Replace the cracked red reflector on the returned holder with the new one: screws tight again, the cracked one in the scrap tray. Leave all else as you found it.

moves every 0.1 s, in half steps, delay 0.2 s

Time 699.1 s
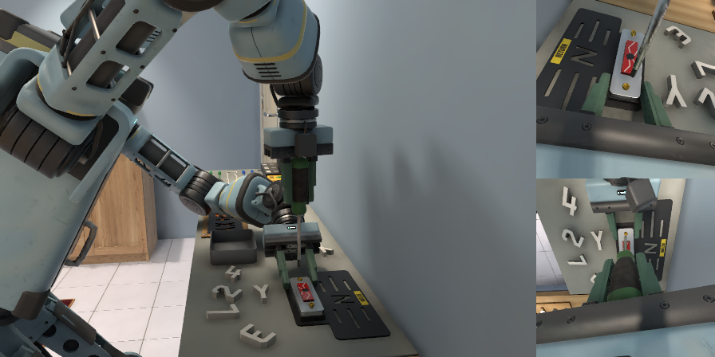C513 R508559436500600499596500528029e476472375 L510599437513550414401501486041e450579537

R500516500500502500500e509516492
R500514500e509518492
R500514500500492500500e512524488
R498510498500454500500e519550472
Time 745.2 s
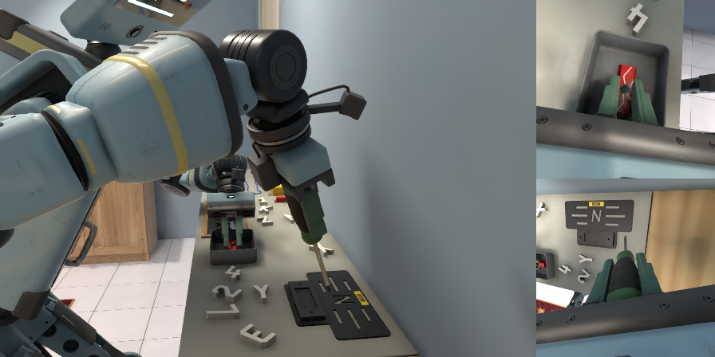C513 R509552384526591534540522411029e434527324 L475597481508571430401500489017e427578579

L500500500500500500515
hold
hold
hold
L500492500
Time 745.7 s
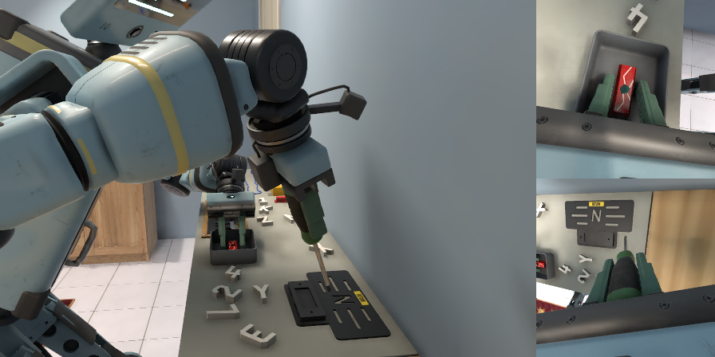C513 R509551384526591534540522411029e434527324 L475597481508571430401500489032e427578579

L500474500
L501454504
L504438513500496500500
L516440534500486500500
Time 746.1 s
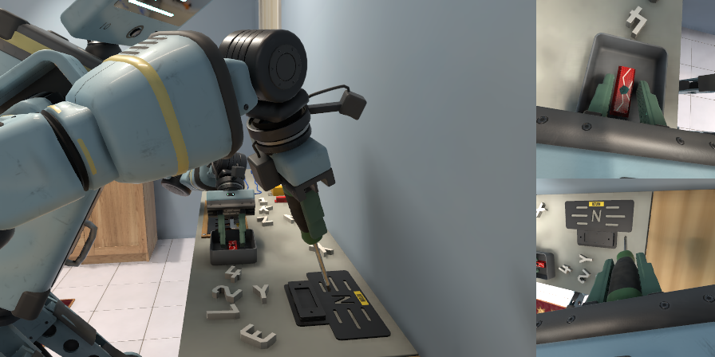C513 R509551384526591534540522411029e434527324 L475595481508571430401500489032e428577579

L532464567500474500500
L545488594500464500500
L551500605498458500500
L552502609498456500500
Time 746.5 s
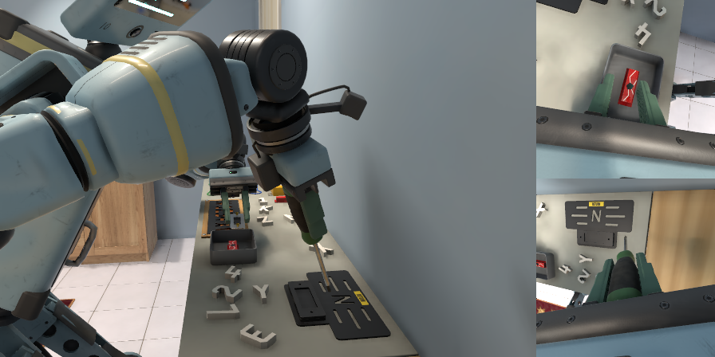C513 R509552384526591534540522411029e434527324 L479583489516571431402500478032e428571584

L552504611500456500500
L551504613500456500500
L545504616500456500500
L540504619500454500500
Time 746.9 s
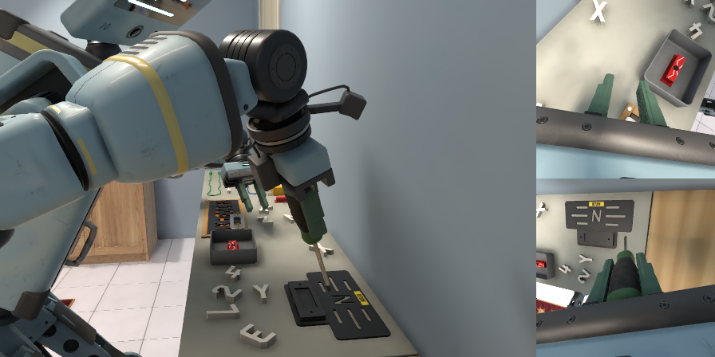C513 R509551384526591534540522411029e434527324 L490584513537571440415500448032e416566594

L533504618500454500500e452468529
L530504621500452500503
L522504622500452500500
L516504623500452500500
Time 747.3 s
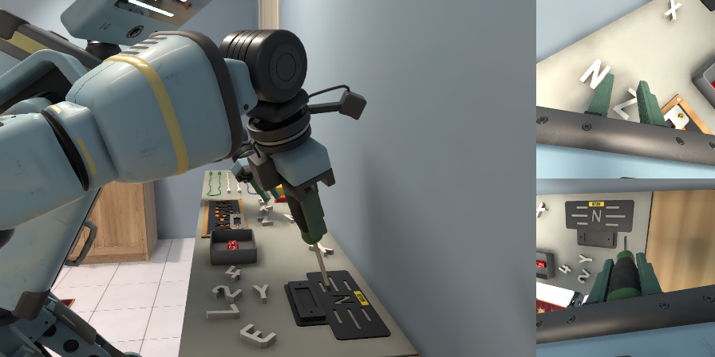C513 R509551384526591534540522411029e434527324 L499584539555571456437500422032e405560601

L512504624500452500500
L508504623500452500503
L506504615500454500500
L505502599500462500500
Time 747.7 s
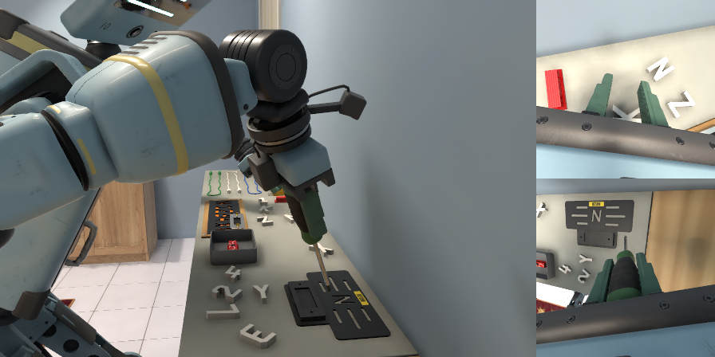C513 R509551384526591534540522411029e434527324 L503585566567571478469500405035e395554605

L503502573502472500500
L502502544502482500500e496492503
L501500518e500492502
L501500504500498500500
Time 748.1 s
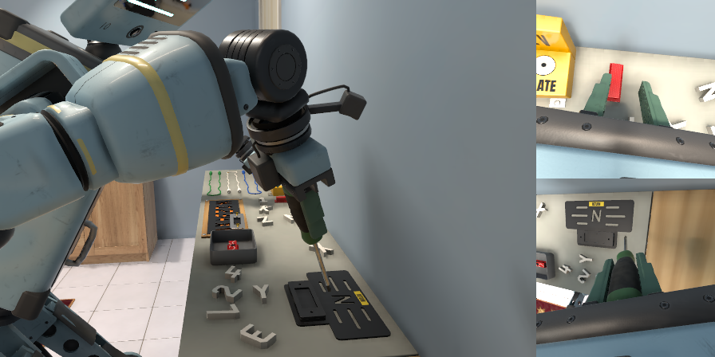C513 R509551384526591534540522411029e434527324 L504585588571570498498500400038e391551607

hold
hold
L509516496
L521534494500498502497
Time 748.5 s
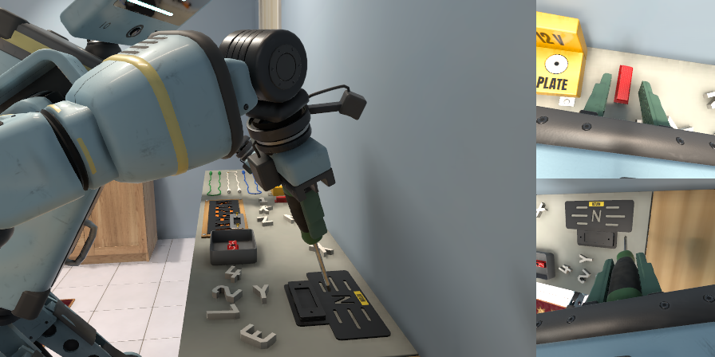C513 R509551384526591534540522411029e434527324 L504585590571570501501500400038e391550607

L526544495
L524546496500498500500
L518542497
L510532500
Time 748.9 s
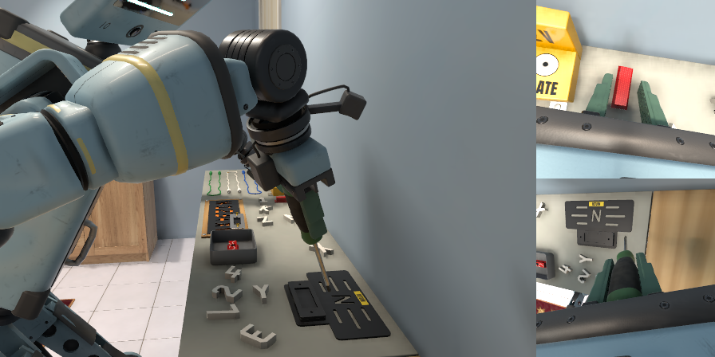C513 R509552384526591534540522411029e434527324 L508591589570571502502500400035e395556605

L504518501
hold
hold
L498500500500500500479
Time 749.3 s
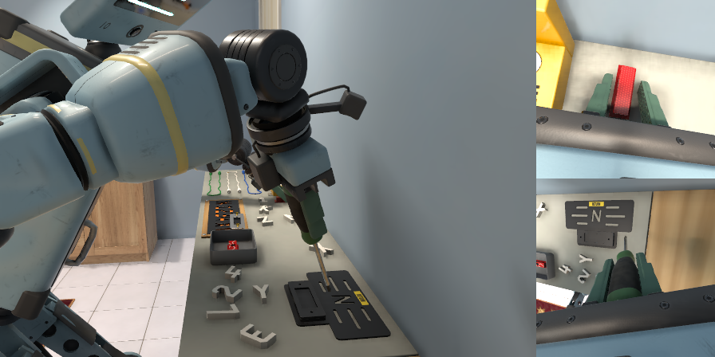C513 R509551384526591534540522411029e434527324 L510598589571571502503500400035e397560602

hold
hold
hold
hold
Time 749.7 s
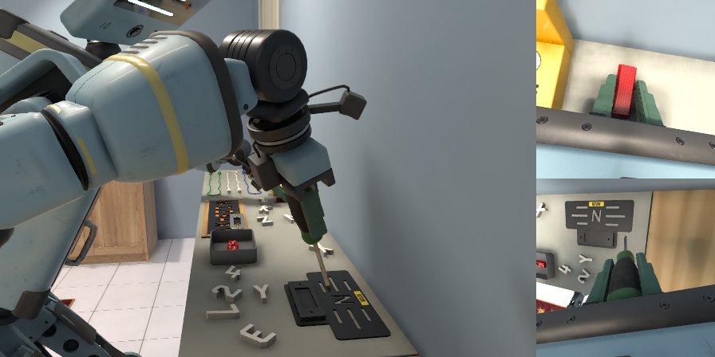C513 R509551384526591534540522411029e434527324 L510599589571571502503500400025e396560603

hold
L500500500500500500510
L500500500500500500503
L500498500
L500494500
L500492500500500500486
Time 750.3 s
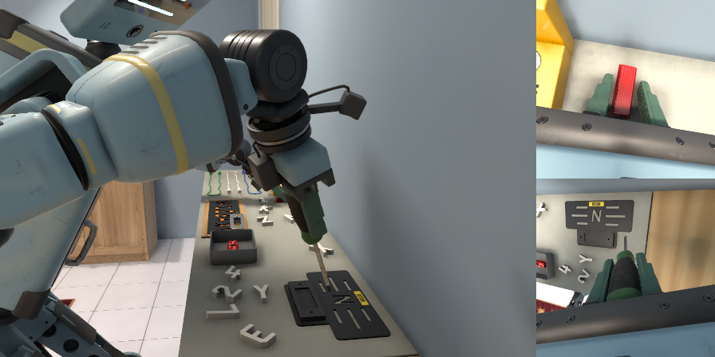C513 R509551384526591534540522411029e434527324 L510599589571571502503500400031e397560603

hold
hold
hold
hold
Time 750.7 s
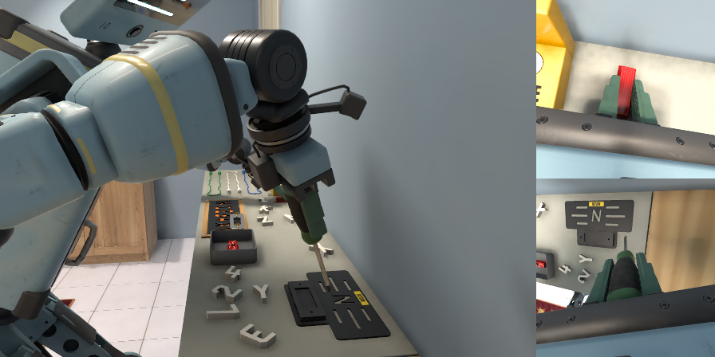C513 R509551384526591534540522411029e434527324 L510597589571571502503500400017e397560603

hold
L500480500
L500456500
L499434496
L500424486500504500500
L500436457500512500500
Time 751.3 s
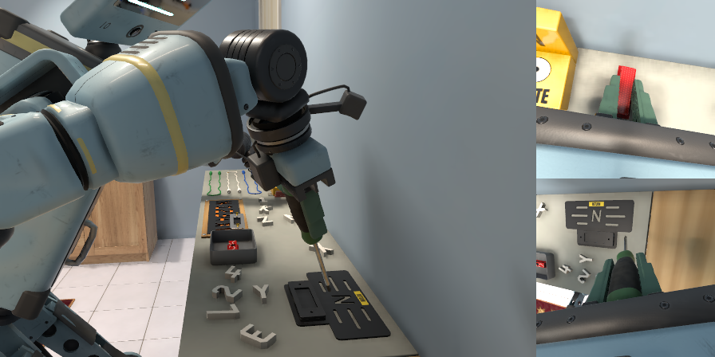C513 R509551384526591534540522411029e434527324 L510591589571571502503500400017e397558603

L503458426500520500500
L504482400500526500500
L504496386500530500500
L503502380500532500500
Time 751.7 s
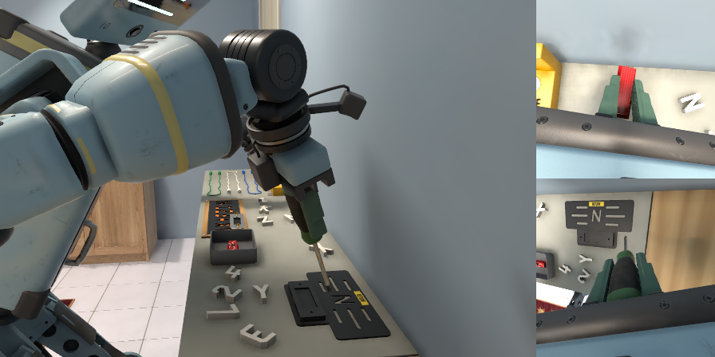C513 R509551384526591534540522411029e434527324 L511579577571571495492500400017e400556604

L503504380500534500500e545524478
L503502380500534498500e550522475
L501502380500532500500e553524468
L501502378500532500500
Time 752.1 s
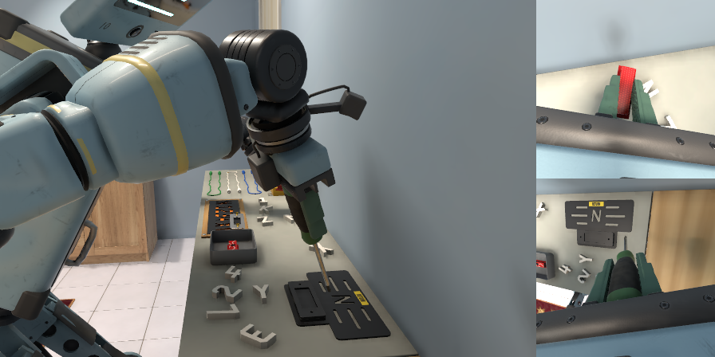C513 R509552384526591534540522411029e434527324 L511580551567571478468500405017e409561600

L501502378500532500500
L501504380500532500500
L501504380500532500500
L499502380500534500500
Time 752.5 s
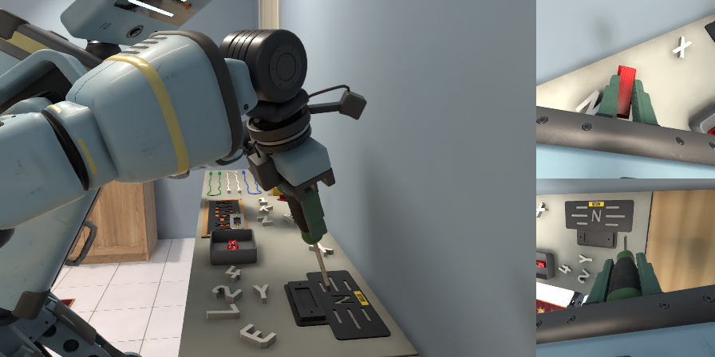C513 R509551384526591534540522411029e434527324 L512581524560571462446500416017e422567591

L499502382500534500500
L499502382500532500500
L497502381500532500500
L497502381500532500500
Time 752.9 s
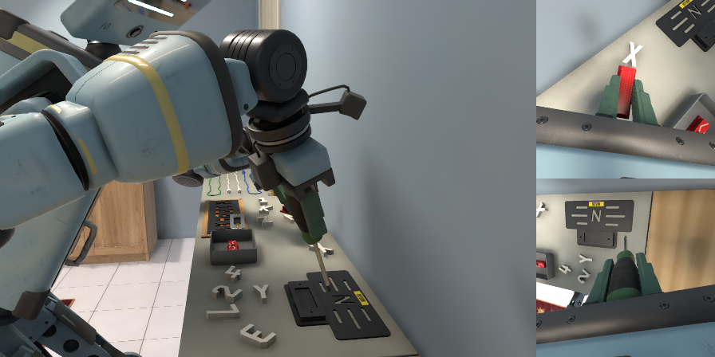C513 R509551384526591534540522411029e434527324 L512582497548571448427500432017e436570579

L497502383500532500500
L497502383500532500500
L497502383500532500500
L497502383498532500500
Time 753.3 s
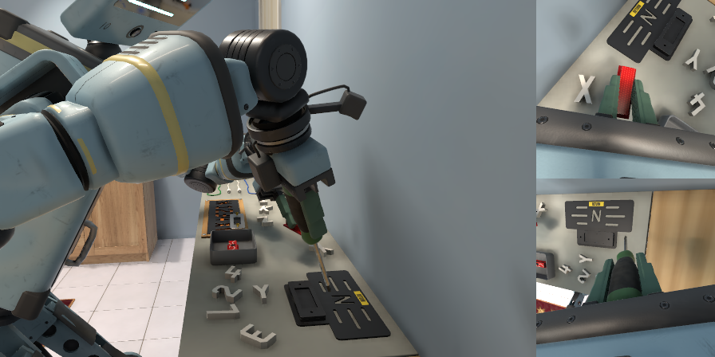C513 R509551384526591534540522411029e434527324 L512582471534571439412500452017e448571563

L496502385498532498500
L497506391500530498500
L498510399500526500500
L498524423500518500500
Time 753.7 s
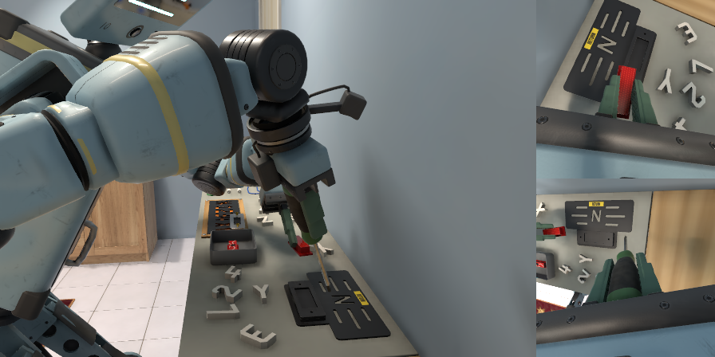C513 R509551384526591534540522411029e434527324 L511583445518571432403500475017e458568543

L501538449500508500500
L503542469
L502536479
L502520489
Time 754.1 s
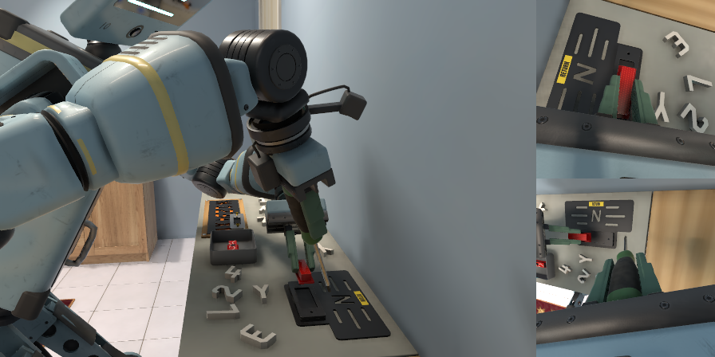C513 R509551384526591534540522411029e434527324 L512590430510571430401500486017e461565528

hold
hold
L499502492501502508500
L499504484505502515500
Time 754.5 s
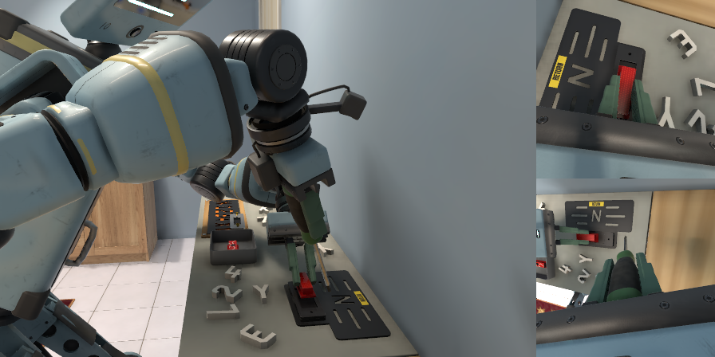C513 R509551384526591534540522411029e434527324 L512593428510571430401500486017e460566525

L499504484505500515500
L500504490502500510500
L500502498501500504500
L500500500500500502500
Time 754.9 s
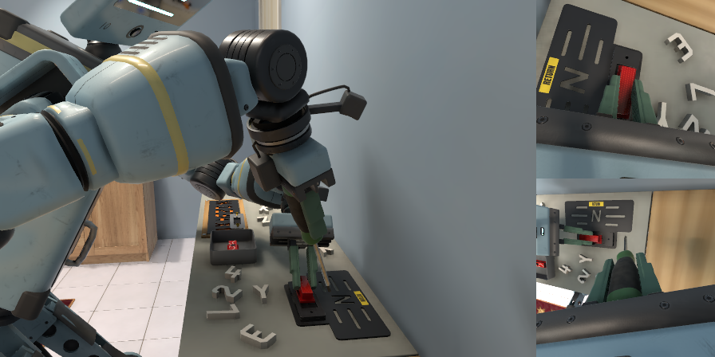C513 R509552384526591534540522411029e434527324 L512595425503573432401491487017e461564520

hold
hold
hold
L500502500
L500504500
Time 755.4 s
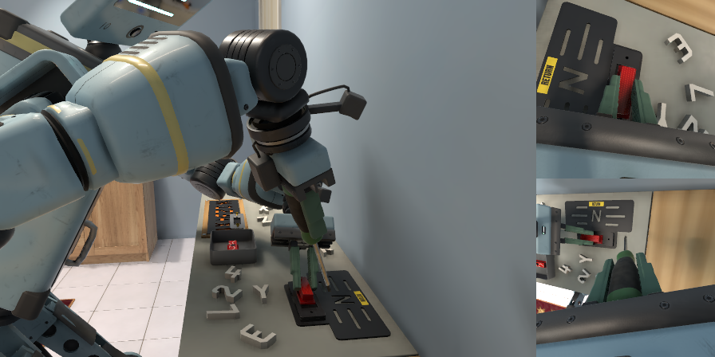C513 R509551384526591534540522411029e434527324 L512595425501573432401490487017e462563519

L500506500
L500504500
L500504500
hold
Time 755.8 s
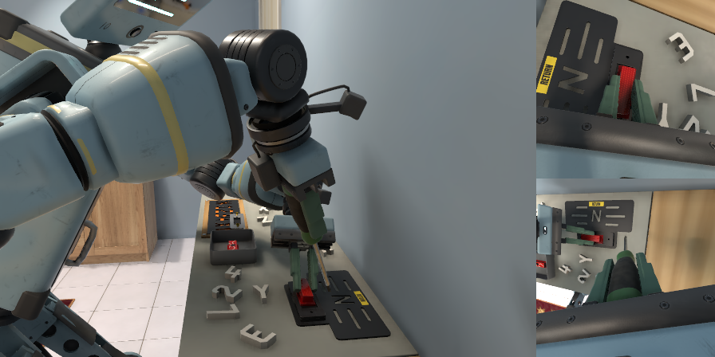C513 R509551384526591534540522411029e434527324 L512596425502573432401490487017e461564519

L500502500
L500504500
hold
L500500500
hold
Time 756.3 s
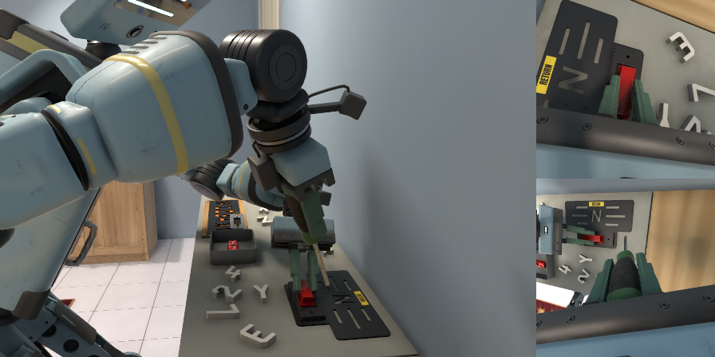C513 R509551384526591534540522411029e434527324 L512596425502573432401490487017e461564519

hold
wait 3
L502500500
L504498497
L505498495
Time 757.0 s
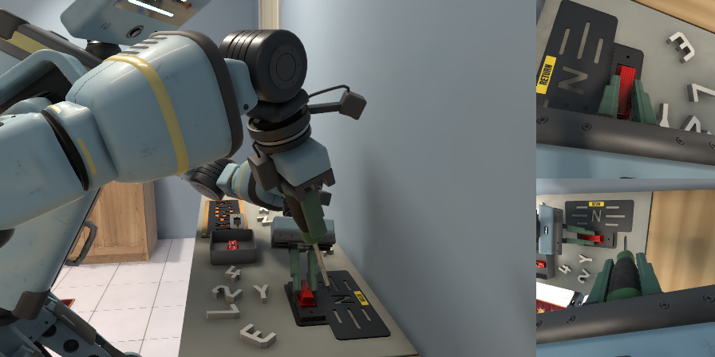C513 R509551384526591534540522411029e434527324 L512596425502573432401490487017e461564519

L505500493
L503502495498500498500
L500502500495500497500
L498504502494500491500
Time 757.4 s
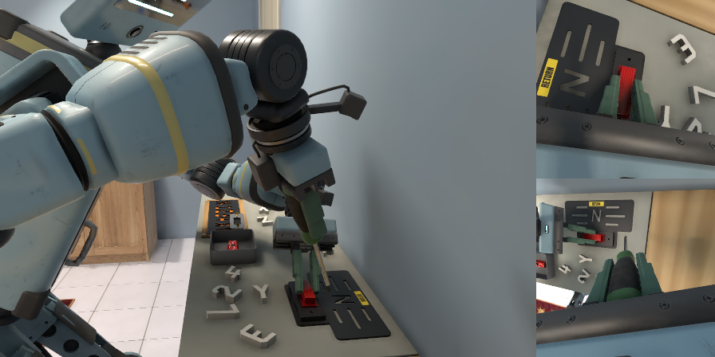C513 R509551384526591534540522411029e434527324 L513596424501573432401490487017e462563517

L498504500496500487500
L498504500500500488500
L498504500500500490500
hold
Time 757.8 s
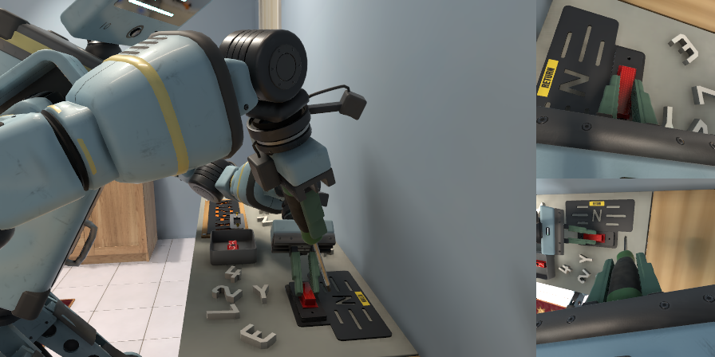C513 R509551384526591534540522411029e434527324 L513597424506571430401495487017e460565520

hold
hold
L500500500500500500515
hold
